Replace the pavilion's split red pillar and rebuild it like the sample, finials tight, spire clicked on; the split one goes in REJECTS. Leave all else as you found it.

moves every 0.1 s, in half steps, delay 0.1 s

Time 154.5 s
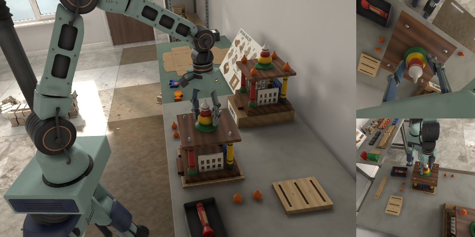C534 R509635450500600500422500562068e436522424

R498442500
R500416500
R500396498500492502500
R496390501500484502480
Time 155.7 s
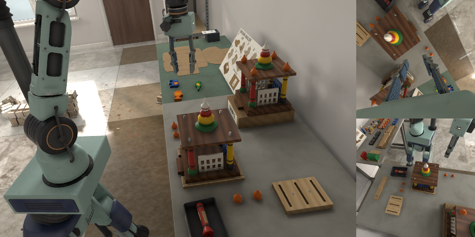C534 R491599481501600499403501524048e425518423

R443526607500468502500e500520553
R444546601500464500500
R452572586502462500500
R462592570502462500500
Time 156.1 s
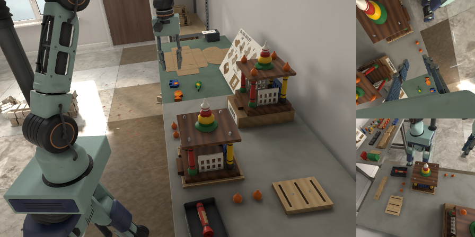C534 R478606504500600499400500498048e425522434

R475608548502464500500
R485620533502466500500
R494624513502470500500
R501626504502472500500
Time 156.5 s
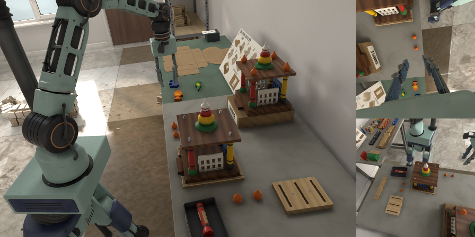C534 R473631514500600499404500472048e429528443

R502626500502472500500
R502626498500472500500e528542536
R502620498500474500500e526546537
R502614500502476500500e527548534
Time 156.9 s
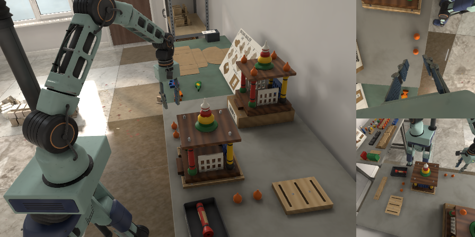C534 R473658514500600499412499452048e435537451

R502586500502480500500e524538525
R500556498502486498500
R500526498
hold
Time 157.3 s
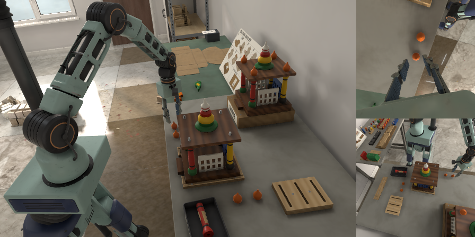C534 R473675513500600500419500441048e440545457

hold
hold
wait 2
R500510500
R500520500
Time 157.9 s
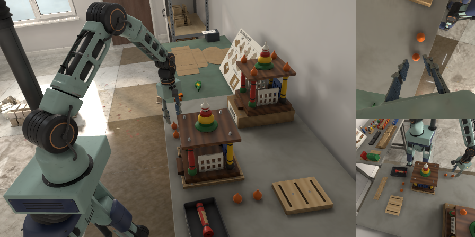C534 R473675513501600500419501441048e440545457

R500534500500500502500
R500540500
R500534500
R500524500500500500473
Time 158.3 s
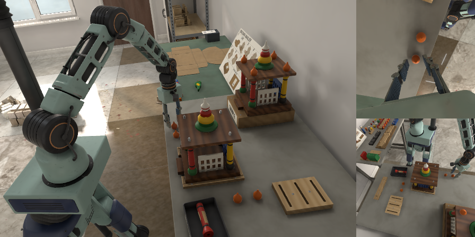C534 R473682513500600500419500441048e442549459

R500514500
hold
R500502500
hold
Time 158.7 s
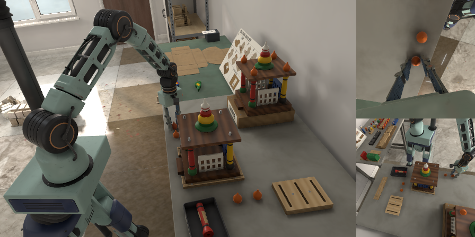C534 R473685514500600500419500441028e443552460

hold
hold
R500500500500500500490
hold
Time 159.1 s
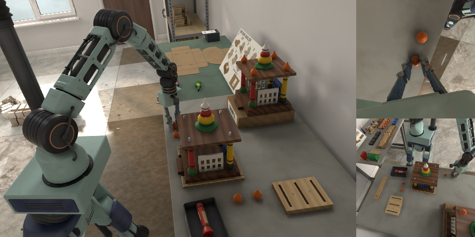C534 R473685514500600500419500441027e443551460

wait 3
R500502500
hold
hold
R500488500500498500500
R500470500500492500500
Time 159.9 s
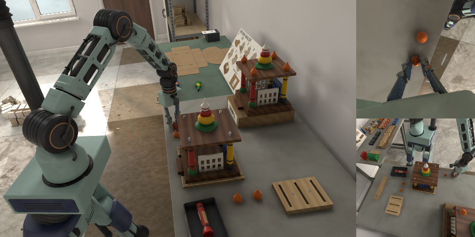C534 R473685513500600500419500441027e443551460

R500440500500480500500
R500412498498466500500
R500392500498456500500
R500386498500452500500
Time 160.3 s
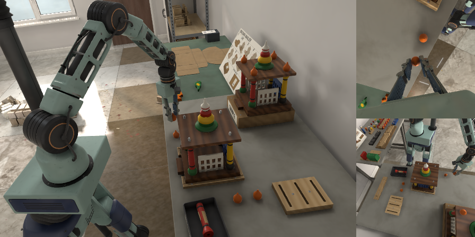C534 R473670513500600500432500427027e442544455

R501384492500448500500
R505386479498444500500e484452448
R510396456498438500500
R512414433498436502500
